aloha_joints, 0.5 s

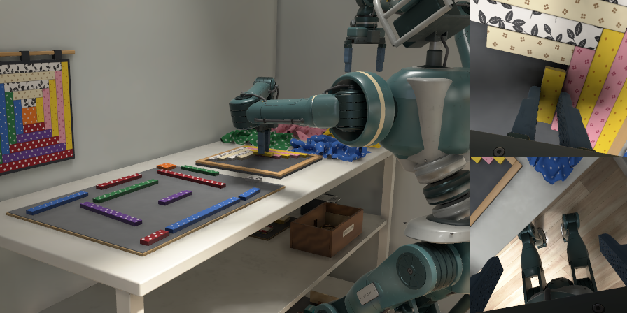R joints 140 21 -98 93 -43 98 -108, 349 -47 312, 0 0 -100, 0 -100 0, 110. L joints 82 31 -75 75 -99 99 74, 553 183 36, -1 0 -100, 51 -86 -1, 21. Torso joints 262. Base. Camera -986 1066 419, 87 -44 -22, -45 -89 1
[1.428, 0.533, -1.309, 1.313, -1.735, 1.731, 1.288, 0.19, 2.442, 0.369, -1.718, 1.618, -0.754, 1.715, -1.892, 1.00, 0.262, 0.000, 0.000, 0.000]

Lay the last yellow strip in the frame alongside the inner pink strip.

[1.423, 0.514, -1.314, 1.275, -1.744, 1.719, 1.270, 0.14, 2.442, 0.369, -1.719, 1.618, -0.754, 1.715, -1.893, 1.00, 0.262, 0.000, 0.000, 0.000]
